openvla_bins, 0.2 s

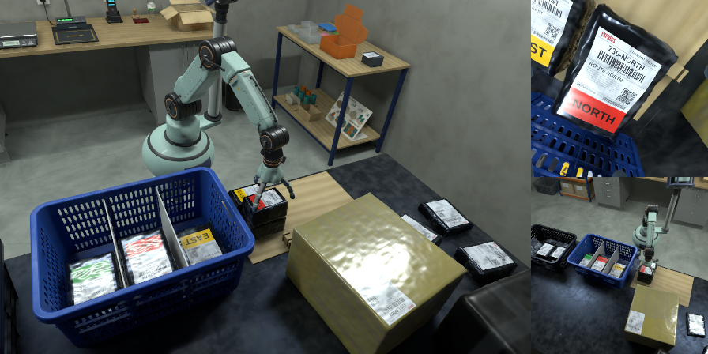R 9 68 1344, -8 77 63, 49 58 -65, 142, tips 0 -92 141, 79 45 141, -79 46 141. Base. Camera 1104, 8 -77 -63

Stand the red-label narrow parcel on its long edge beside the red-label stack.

130 133 133 128 129 130 255 128 128 128 128 128 128 128 128 128 128 128 128
